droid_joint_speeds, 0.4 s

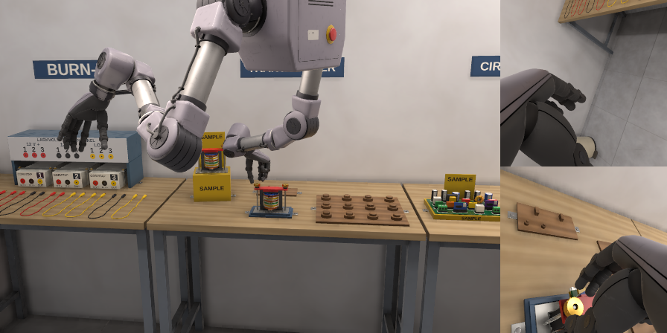R joints 5 -2 70 -38 -84 107, 398 -364 135, 0 0 -100, -16 -99 0, 33, tips 15 23 125, 23 71 125, 5 71 125, -11 40 66, -27 38 60. L joints -10 34 139 14 -100 15, 361 395 415, -16 28 -95, -99 -2 16, 96, tips 15 12 123, 26 -105 124, 5 -106 125, -16 -106 122, -40 -102 103. Torso joints 781. Base. Camera -731 1126 686, 59 -76 -26, -79 -61 -2

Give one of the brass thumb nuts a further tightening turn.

[-0.33, 0.05, 0.36, -0.02, 0.62, -0.88, 0.60, 0.000, 0.000, 0.000, 0.000, 0.000, 0.000, 0.000, 0.000, 0.000, 0.000, 0.000, 0.000, 0.000, 0.000, 0.000, 0.00, -0.01, 0.00, 0.00, 0.00, 0.00, 0.00, 0.000, 0.000, 0.000, 0.000, 0.000, 0.000, 0.000, 0.000, 0.000, 0.000, 0.000, 0.000, 0.000, 0.000, 0.000, 0.000, 0.000, 0.000, 0.000]
